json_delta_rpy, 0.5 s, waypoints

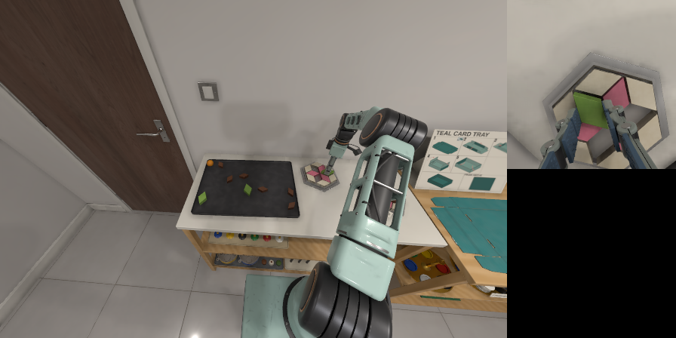R 639 -222 58, 0 -1 -100, -90 44 0, 34. Base. Camera 0 140 714, 68 4 -73, 6 -100 0

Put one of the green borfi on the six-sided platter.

{"arm": {"position": {"x": -0.4, "y": -0.2, "z": -11.8}, "grip": 0.23}, "base": {"forward": 0.0, "left": 0.1, "turn_left": 0.0}}
